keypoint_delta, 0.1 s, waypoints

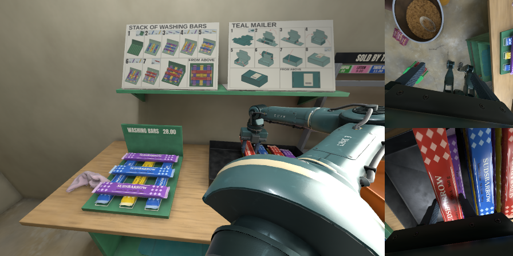R 288 390 534, 1 100 1, 98 -1 -18, 47. L -454 145 -53, 0 100 0, 57 0 82, 110. Base. Head -55 26. Camera 506, 0 44 90, 100 0 0

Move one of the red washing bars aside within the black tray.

R425492510509500497490500501 L500500500 B500500500 E503500
